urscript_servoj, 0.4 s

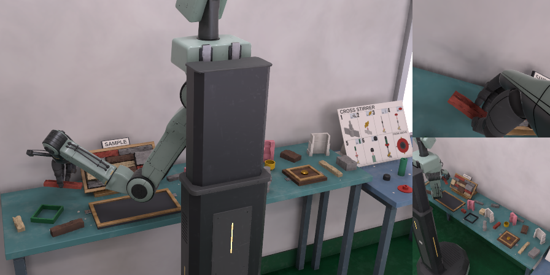R joints -57 24 96 -39 -105 67, 487 412 888, 5 5 -100, 91 -41 2, 22, tips 20 37 148, 30 79 150, 8 79 149, -13 52 68. Torso joints 619. Base. Camera -1269 573 1802, 84 -37 -39, -40 -92 2
servoj([-1.0018, 0.4159, 1.6763, -0.6783, -1.8412, 1.1677])
rq_move(205)
set_thumb([0.020, 0.037, 0.148])
set_index([0.030, 0.079, 0.150])
set_middle([0.008, 0.079, 0.149])
set_ring([-0.013, 0.052, 0.068])
set_torso([0.619])
set_base([0.000, 0.000, 0.0000])

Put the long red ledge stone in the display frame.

servoj([-1.0089, 0.3790, 1.9867, -0.6845, -1.8821, 1.0189])
rq_move(238)
set_thumb([0.022, 0.056, 0.142])
set_index([0.029, 0.070, 0.147])
set_middle([0.007, 0.070, 0.146])
set_base([0.000, 0.000, 0.0004])
